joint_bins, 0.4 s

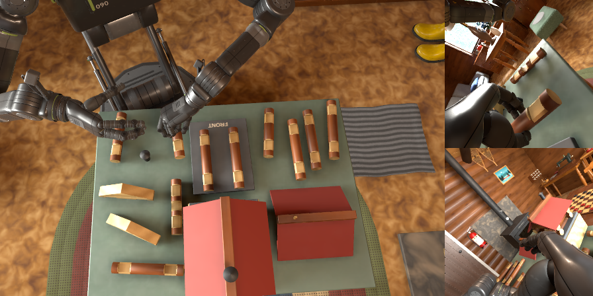R joints 30 45 -13 129 -104 45 -107, 438 -92 1080, -1 98 -18, 100 2 4, 96, tips 15 -12 123, 21 106 124, 4 106 125, -13 107 122, -28 104 102. L joints 68 35 -73 104 88 -53 -52, 440 -5 844, 27 -19 -94, 28 95 -11, 24, tips 15 -25 124, 24 -63 126, 6 -64 125, -10 -40 60, -21 -40 55. Torso joints 245. Base. Camera 890 -84 1850, -32 17 -93, 46 89 0

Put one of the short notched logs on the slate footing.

129 128 128 128 128 128 129 255 128 128 128 128 128 128 128 128 128 128 128 128 128 128 128 132 132 125 132 77 141 205 25 128 128 128 128 128 128 128 128 128 128 127 127 127 128 126 127 128 128 128
